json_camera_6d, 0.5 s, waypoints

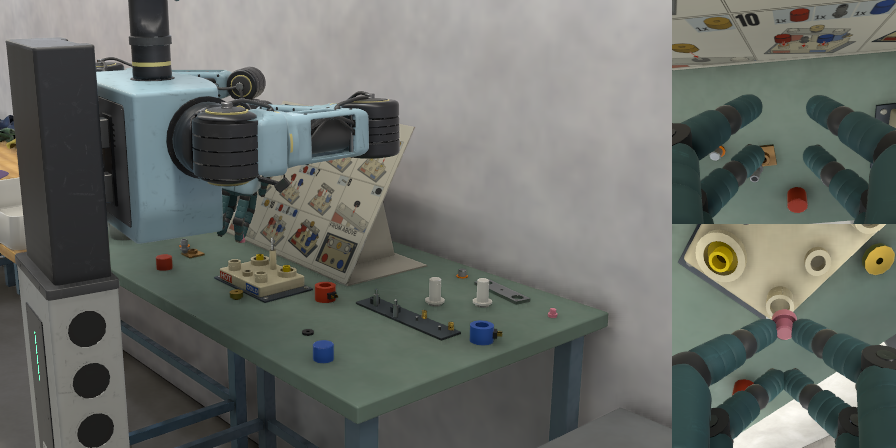R -197 13 1737, -21 93 29, -18 25 -95, 6, tips 19 -11 131, 19 12 131, -19 5 131, -19 -6 131. L -182 -74 1934, 0 96 27, 51 23 -83, 26, tips 19 21 131, 19 -21 131, -19 -21 131, -19 21 131. Base. Camera 1354, -1 -96 -27
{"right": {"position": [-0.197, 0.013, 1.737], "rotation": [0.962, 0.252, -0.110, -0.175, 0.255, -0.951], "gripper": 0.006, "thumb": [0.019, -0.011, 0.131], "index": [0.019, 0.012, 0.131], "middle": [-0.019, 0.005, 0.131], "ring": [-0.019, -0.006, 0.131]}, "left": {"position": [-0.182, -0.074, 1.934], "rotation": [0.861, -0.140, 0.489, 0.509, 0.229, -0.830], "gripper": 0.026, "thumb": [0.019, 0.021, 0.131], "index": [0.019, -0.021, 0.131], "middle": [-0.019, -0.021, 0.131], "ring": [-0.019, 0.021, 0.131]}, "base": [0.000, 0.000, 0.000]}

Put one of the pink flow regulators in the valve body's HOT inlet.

{"right": {"position": [-0.213, 0.042, 1.749], "rotation": [0.963, 0.251, -0.098, -0.165, 0.261, -0.951], "gripper": 0.000, "thumb": [0.019, -0.005, 0.129], "index": [0.019, 0.003, 0.127], "middle": [-0.019, -0.005, 0.126], "ring": [-0.019, 0.005, 0.126]}, "left": {"position": [-0.182, -0.074, 1.934], "rotation": [0.861, -0.139, 0.489, 0.509, 0.229, -0.830], "gripper": 0.026, "thumb": [0.019, 0.021, 0.131], "index": [0.019, -0.021, 0.131], "middle": [-0.019, -0.021, 0.131], "ring": [-0.019, 0.021, 0.131]}, "base": [0.000, 0.000, 0.000]}
